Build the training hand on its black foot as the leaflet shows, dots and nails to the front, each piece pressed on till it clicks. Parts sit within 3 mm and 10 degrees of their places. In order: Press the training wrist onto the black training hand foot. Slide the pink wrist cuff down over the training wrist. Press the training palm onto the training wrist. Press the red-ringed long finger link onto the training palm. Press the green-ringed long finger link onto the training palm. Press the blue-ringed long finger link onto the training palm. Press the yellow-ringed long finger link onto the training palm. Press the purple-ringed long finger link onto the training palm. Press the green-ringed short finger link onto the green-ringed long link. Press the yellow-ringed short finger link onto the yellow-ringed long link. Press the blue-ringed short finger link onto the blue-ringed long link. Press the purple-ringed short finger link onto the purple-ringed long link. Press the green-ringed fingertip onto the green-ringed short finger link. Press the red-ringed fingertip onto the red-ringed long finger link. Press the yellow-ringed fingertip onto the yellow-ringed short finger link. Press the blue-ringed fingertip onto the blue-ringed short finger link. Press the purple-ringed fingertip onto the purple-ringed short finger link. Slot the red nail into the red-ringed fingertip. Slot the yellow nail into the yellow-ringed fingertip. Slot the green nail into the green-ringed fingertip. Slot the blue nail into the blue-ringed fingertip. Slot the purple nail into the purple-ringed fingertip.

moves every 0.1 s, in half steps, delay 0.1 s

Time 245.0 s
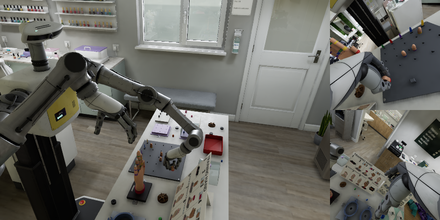C529 R460605400500600500597500476104t509490633i525612635m507613635r489613631e391591342 L512723488500600500600500500013t516467634i525439635m507436635r489455564e476631526

L495498503t500494498
Lt500494499
L495496503
R497488505e504494501 L495486503e494502493
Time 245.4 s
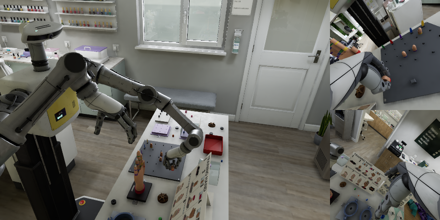C529 R460605400500600500597500476104t509490633i525612635m507613635r489613631e391591342 L511723488500600500600500500013t516467634i526439635m506436635r489454562e476631526

R497470505e504476501 L495470503t500493498m500503499e494486493
R497454503e504462501 L497454505t500493498e495470495
R497450503e505458503 L495448505t500493498e497462497
R497452503e505458503 L495450505t500494498e497464495
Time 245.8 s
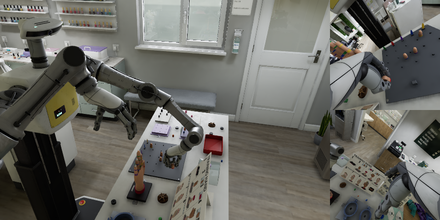C529 R460598400500600500597500476104t509490633i525612635m507613635r489613631e391584342 L512716488500600500600500500012t516466634i526439635m506436635r489454562e477623527

R499462502e504464501 L495462503t500494498e491478490
R499480502e502480499 L495480503t499494499m500504499e491496490
Lt499494499e492508492
Lt499494499
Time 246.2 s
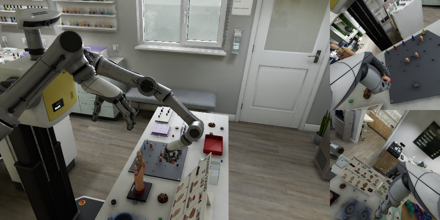C529 R460592400500600500597500476104t509490633i525612635m507613635r489613631e391578342 L511710488500600500600500500013t516466634i526439635m506436635r489454562e476619526

R499496504 Lt499493498
Lt499493498
Lt499493498
L495494503500496500500t499494498
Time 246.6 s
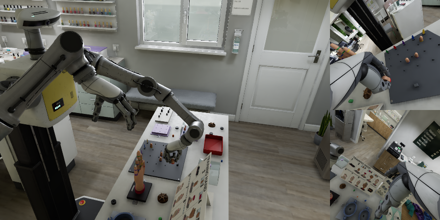C529 R460592400500600500597500476104t509490633i525612635m507613635r489613631e391578342 L511710488500600500600500500012t516466634i526439635m506436635r489454562e476619526

L492492502500490500500t499494498
L485488500500474500500t499494498e511490532
L478484495500456500500t499494498
L474478495499440498500t499494499
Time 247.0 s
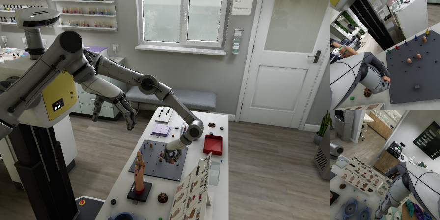C529 R460592400500600500597500476104t509490633i525612635m507613635r489613631e391578342 L510709487500600500600500508013t516466634i526439635m506436635r489454562e478616529

L471474493499432498500t499494499m500504498
L469472492500430500500t499494499
L469472492498430501500t499493498
L470472489498430501500t499493498
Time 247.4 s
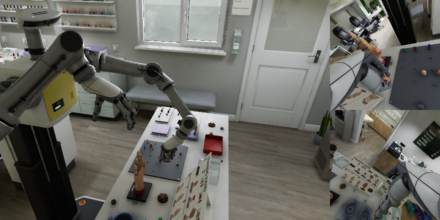C529 R460592400500600500597500476104t509490633i525612635m507613635r489613631e391578342 L504705485501600502583498556013t516467634i526440635m506436635r489454562e482604550

L471474491498430501500t499493498
L470474489498430499500t499493498
L469476492498428499500t499493498
L469476492499428498500t499493498
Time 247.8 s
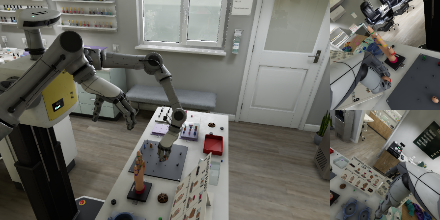C529 R460592400500600500597500476104t509490633i525612635m507613635r489613631e391578342 L499700483501600502546498589012t516467634i526440635m506436635r489454562e481595564

L471474491499430498500t499493498
L470474489499430498500t499493498
L470476489499430498500t499494498
L468476488499432498500t499494498
